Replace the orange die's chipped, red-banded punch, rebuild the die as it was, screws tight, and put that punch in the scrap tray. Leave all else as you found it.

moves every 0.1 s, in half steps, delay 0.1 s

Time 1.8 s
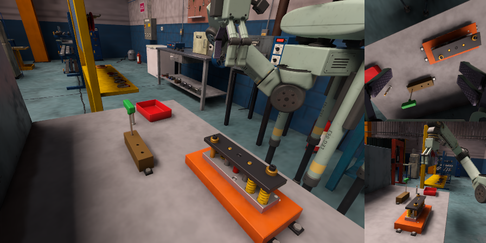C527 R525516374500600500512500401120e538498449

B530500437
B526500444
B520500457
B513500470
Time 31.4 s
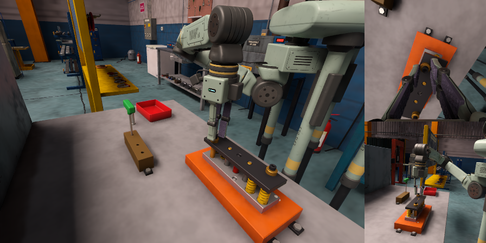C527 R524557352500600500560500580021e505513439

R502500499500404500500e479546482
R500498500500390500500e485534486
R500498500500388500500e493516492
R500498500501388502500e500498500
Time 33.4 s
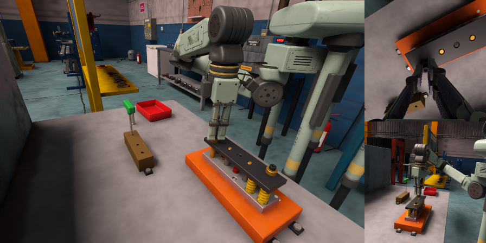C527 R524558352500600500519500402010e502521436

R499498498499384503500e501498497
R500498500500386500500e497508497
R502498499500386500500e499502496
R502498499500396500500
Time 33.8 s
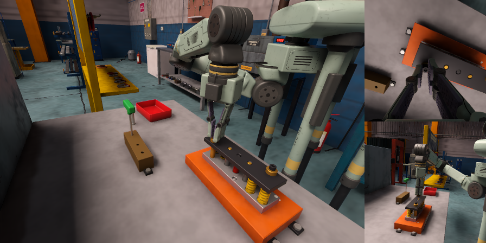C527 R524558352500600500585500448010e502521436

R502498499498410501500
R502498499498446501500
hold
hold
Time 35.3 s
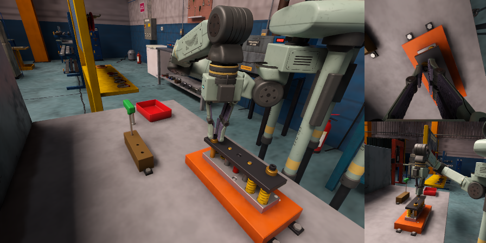C527 R524557352500600500600500508010e500526434

R502496499500568500500e513462515
R501500502500596500500
R499500503500610500500
R500500500499612498500
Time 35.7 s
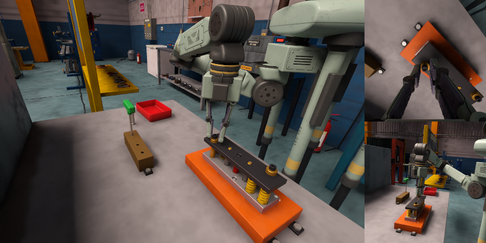C527 R524557352500600500592500462018e502519437

R500500500499614498500e514472510
R500500500499612498500e508486506
R498500501499614498500e503496503
R500500500500614500500e496508499
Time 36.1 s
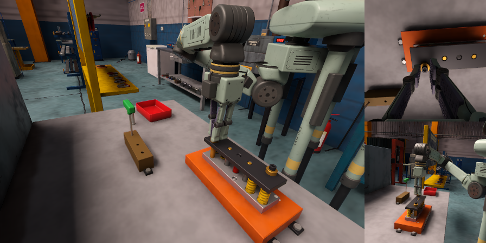C527 R524557352500600500534500406018e506512439

R501500502500612500500e499502498
R500502500500612500500e502498499
R500500500499612498500e500500500
R500500500499616498500e499500498
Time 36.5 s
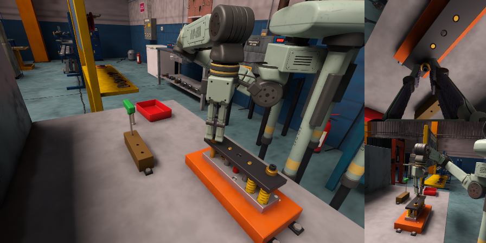C527 R524557352500600500454500411018e506512439

R500500500499612498500e499502498
R500500500500614500500e499502498
R500500500500614500500e502496499
R500500500500612500500e502496499
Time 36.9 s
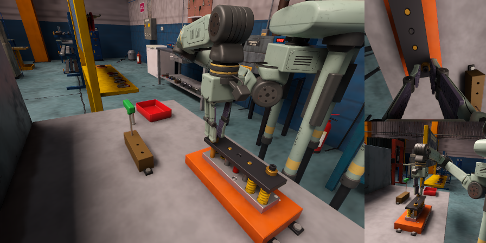C527 R524557352500600500403500476018e506512439

R500500500499614498500e497506497
R500500500499612498500e500500500
R499500498500612500500e499500498
R500500500500614500500e497506497
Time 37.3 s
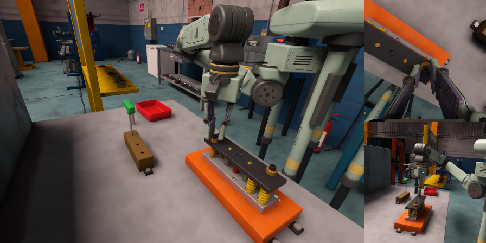C527 R524557352500600500416500555018e506512439

R500500500499614498500e500500500
R500500500499614498500e500500500
R500500500502614499500e504494499
R500500500502612499500e502496499
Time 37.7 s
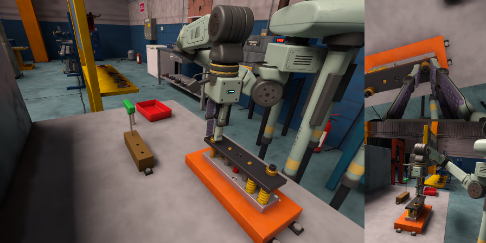C527 R524557352500600500485500599018e505512439

R500500500500608500500e499502498
R500500500500592500500e498504501
R500500500500556500500
R500500500500520500500
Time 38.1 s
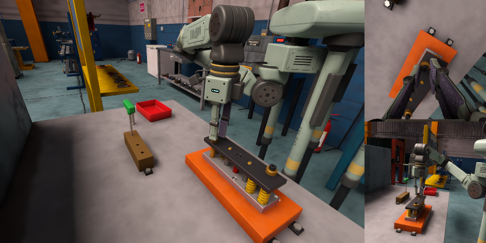C527 R524557352500600500558500582018e506512439

R500500500
hold
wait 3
R500502500
hold
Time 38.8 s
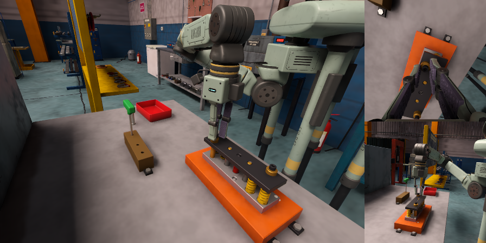C527 R524557352500600500565500576018e506512439

hold
hold
R500500500500486500482
R500500500500464500500
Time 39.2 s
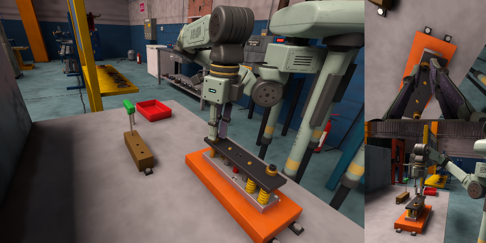C527 R524557352500600500564500577018e506512439

R500500500500432500500e482536489
R500500500500404500500
R502500499500390500500
R502500499500384500500e491522490
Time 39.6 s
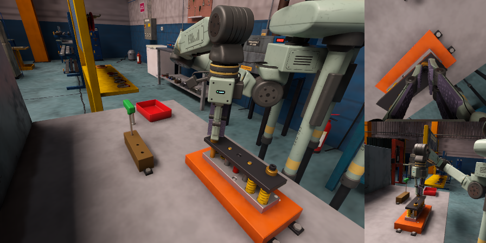C527 R524557352500600500514500599011e503518437

R502500499500388500500e500500500
R500500500498390501500e500502500
R500500500500388500500e501498502
R500500500501388502500e499500498
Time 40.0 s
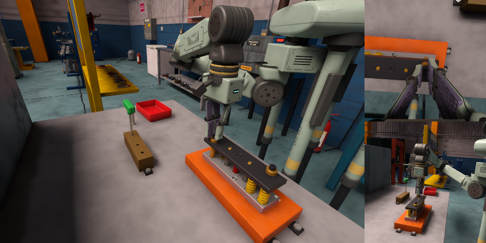C527 R524557352500600500444500583010e502521436

R500500500501386502500e500500500
R500500500500386500500e503496501
R500500500500386500500e500502500
R500500500500390500500e501498502
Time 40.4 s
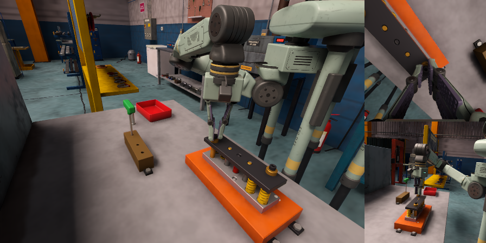C527 R524557352500600500400500504010e502521436

R500500500500386500500e499502503
R500500500500384500500e501498502
R499500498500388500500e501498502
R499500498500390500500e497504499
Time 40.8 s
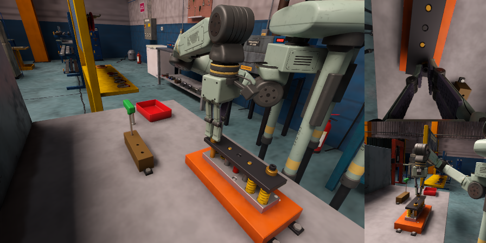C527 R524557352500600500430500428010e502521436

R499500498500386500500e499500504
R501500497498388501500e500502500
R501500497498388501500e500502500
R501500497500386500500e500498500
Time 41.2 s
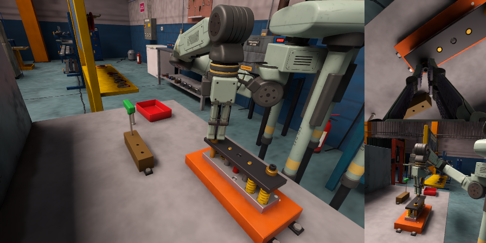C527 R524557352500600500506500400010e502521436

R501500497500388500500e499502498
R501500497500384500500e501498502
R501500497500386500500e499502498
R502500499500386500500e500500500
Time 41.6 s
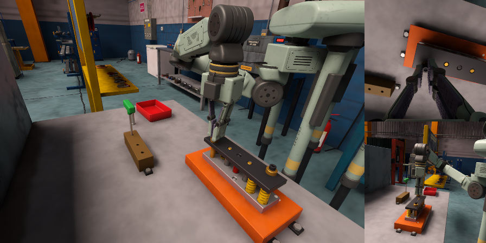C527 R524557352500600500578500437010e502521436

R502500499500394500500
R502500499500406500500e489528487
R502500499500440500500
hold
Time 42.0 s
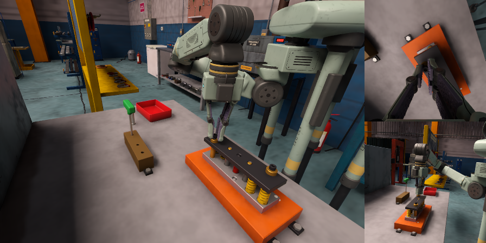C527 R524557352500600500600500504010e501524435

R502500499500496500500
hold
hold
R502500499499516498510
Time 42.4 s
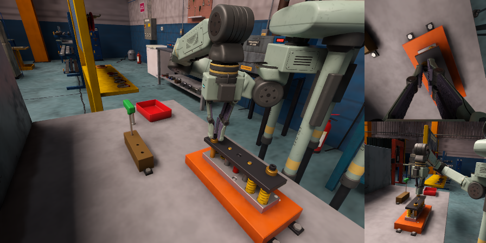C527 R524557352500600500600500509009e500525434

R502500499499538498509
R502502499500570500500
R500502500500596500500
R499500503499612498500
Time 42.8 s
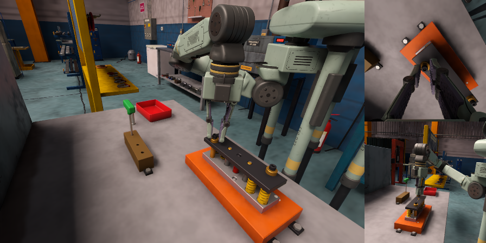C527 R524557352500600500598500482018e501522435

R501500502499612498500e526446521
R500500500500612500500e514468512
R500500500500612500500e508486504
R500500500499612498500e501498502
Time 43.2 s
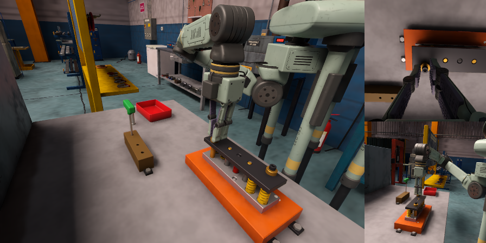C527 R525557352500600500544500410018e506512439

R500500500499614498500e496508499
R500500500500614500500e498502501
R500502500500612500500e503498501
R500500500500614500500e502498499
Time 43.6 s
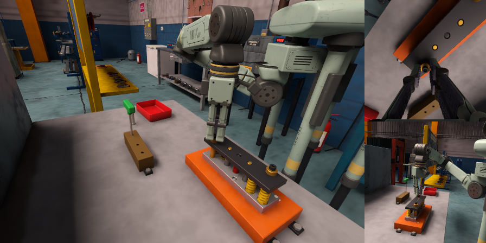C527 R524557352500600500463500407018e505512439

R500498500499612498500e500500500
R500500500499612498500e497502499
R500500500499616498500e497504499
R500500500500614500500e499502498
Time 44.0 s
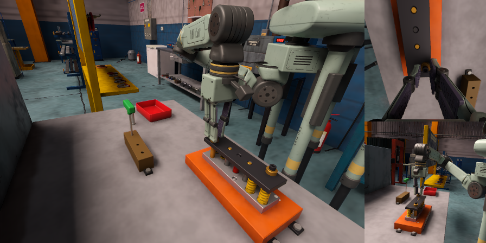C527 R524557352500600500406500465018e506512439

R500500500500612500500e499502498
R500500500500612500500e499502498
R500500500499612498500e503496501
R499500498499612498500e502498499
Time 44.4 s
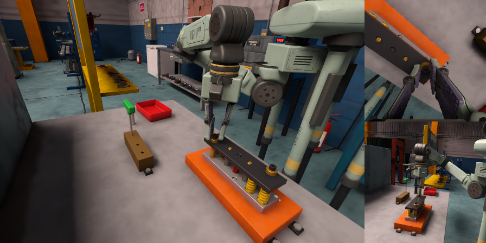C527 R524557352500600500411500545018e505513439

R500500500502614499500e497504497
R500500500502612499500e499500498
R500500500500614500500e500500500
R500500500500614500500e503494503
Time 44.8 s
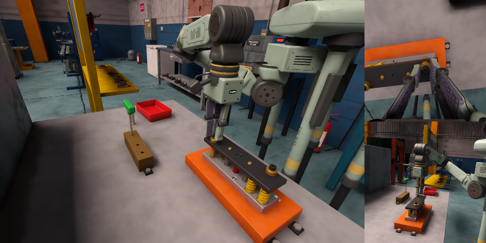C527 R524557352500600500473500596018e505512439

R500500500500612500500e501498502
R500500500500600500500e500500500
R500500500499582498500e497506499
R500500500500550500500
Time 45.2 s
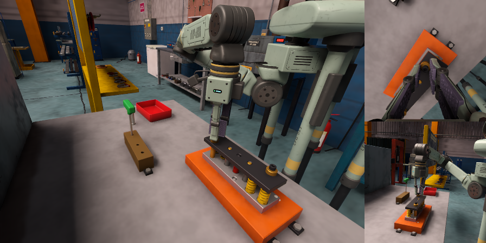C527 R524557352500600500549500587018e506512439

hold
R500500500500502500500
hold
R500500500500496500482
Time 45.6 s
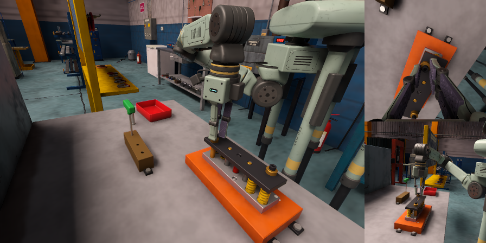C527 R524557352500600500561500579018e506512439

R500500500500484500500e492514496
R500500500500466500500
R500502500500432500500
R500500500500402500500
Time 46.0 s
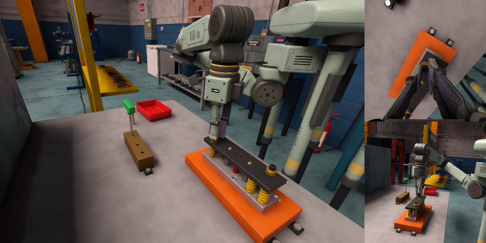C527 R524557352500600500545500589011e505514438

R500500500500388500500e486534488
R500500500500390500500e492520494
R500500500501388502500e499502498
R500500500499386503500e499502498
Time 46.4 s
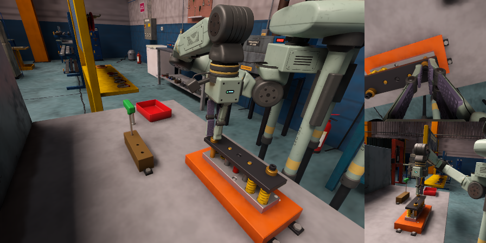C527 R524557352500600500466500594011e502521436

R500500500498388501500e500500500
R500500500500388500500e501498502
R500500500500388500500e499502498
R500500500500386500500e502496499
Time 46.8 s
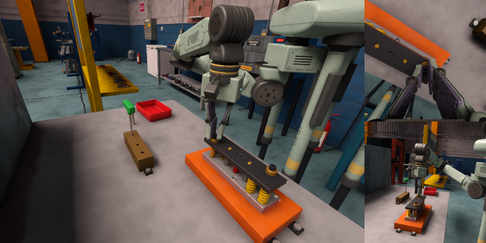C527 R524557352500600500408500539010e502521436

R500500500500388500500e500500500
R500500500500388500500e500500500
R500500500500388500500e501498502
R500500500498386501500e499502498
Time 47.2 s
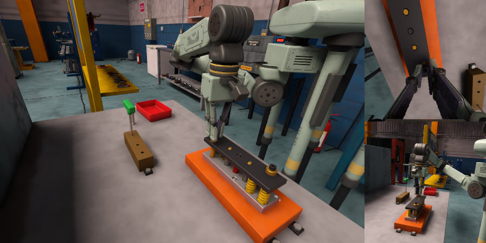C527 R524557352500600500409500458011e502521436

R500500500498388501500e501500502
R500500500500386500500e501498497
R501500497501386502500e501498496
R501500497500386500500e500498500
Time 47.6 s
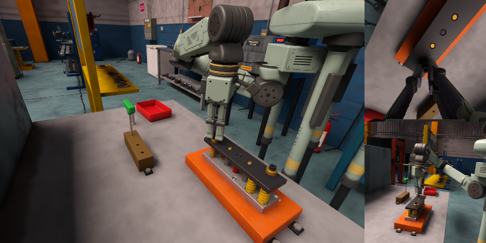C527 R524557352500600500470500405010e502521436

R502500499500386500500e498504501
R500500500498386501500e501500502
R502500499500386500500e500500500
R501500497500386500500e500500500
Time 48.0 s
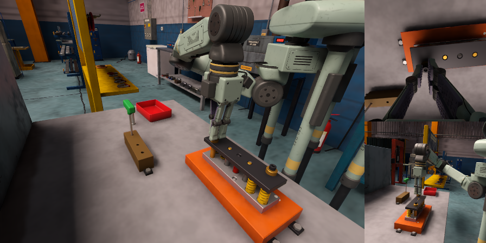C527 R524557352500600500551500414010e502521436

R501500497500386500500e500498500
R502500499500388500500e497504499
R502500499500398500500
R502500499500410500500
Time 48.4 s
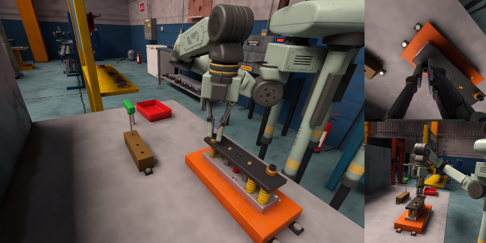C527 R524557352500600500598500478010e502521436

R502500499500446500500
R502500499500480500500
hold
hold
